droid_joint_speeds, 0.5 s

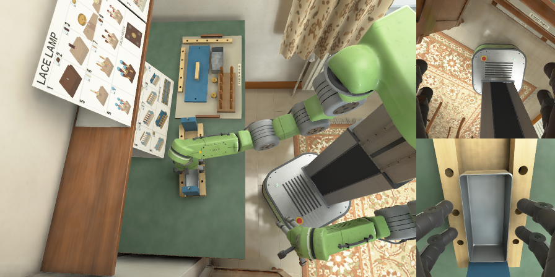R joints 15 13 40 53 132 131 -37, 585 -328 72, 1 0 -100, -90 43 -1, 72, tips 19 -44 146, 18 44 146, -18 45 146, -18 -44 146. L joints -16 -55 95 80 105 164 -148, 373 119 177, 0 0 -100, 0 -100 0, 126, tips 18 74 147, 18 -74 147, -18 -74 147, -18 74 147. Torso joints 754. Base. Camera 559 -8 1213, -9 -33 -94, -88 46 -8

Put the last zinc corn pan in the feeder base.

[0.07, -0.15, 0.16, 0.10, -0.16, 0.19, 0.08, 0.40, 0.000, -0.005, 0.000, 0.000, 0.003, 0.000, 0.000, 0.002, 0.000, 0.000, 0.000, 0.000, 0.00, -0.01, 0.00, 0.00, -0.01, 0.01, -0.01, 0.00, 0.000, 0.000, 0.000, 0.000, 0.000, 0.000, 0.000, 0.000, 0.000, 0.000, 0.000, 0.000, 0.000, 0.000, 0.000, 0.000]
